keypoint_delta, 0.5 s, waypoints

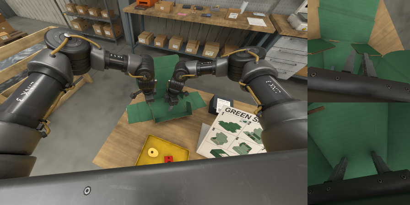R 98 621 415, -13 99 -3, 23 0 -97, 62. L -29 548 412, 2 97 24, -23 -23 95, 20. Base. Head -5 55. Camera 637, 0 82 58, 100 0 0

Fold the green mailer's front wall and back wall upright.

R501513501499501504500500495 L499518503500502499502502490 B500500500 E500500
